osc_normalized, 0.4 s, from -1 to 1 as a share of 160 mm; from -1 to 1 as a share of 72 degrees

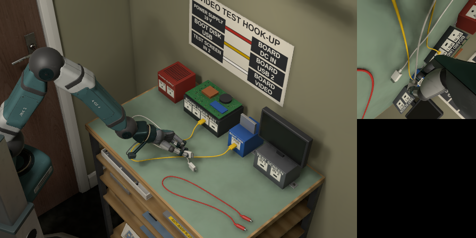R 318 -525 68, -16 -93 -34, 93 -3 -36, 0, tips 15 35 124, 17 56 125, 7 45 63. Base. Camera -802 -910 1382, 67 25 -70, 34 -94 0

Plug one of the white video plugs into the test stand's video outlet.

[0.280, -0.005, 0.028, -0.122, 0.327, 0.256, 0.99, 0.000, 0.000, 0.000, 0.000, 0.000, 0.000, 0.000, 0.000, 0.000, 0.000, 0.000, 0.000]
